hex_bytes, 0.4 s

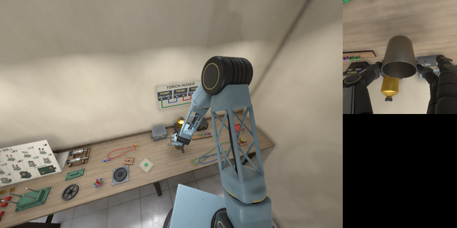R 73 867 542, -3 88 47, -100 0 -6, 84, tips 0 -56 176, 30 101 174, 0 51 178, -30 97 176. Base. Head 15 45. Camera 1829, 0 71 71, 100 0 0

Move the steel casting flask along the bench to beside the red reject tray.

73443E7BC82B7FC8508C88008008008007EE809800800800800800800800800800800800
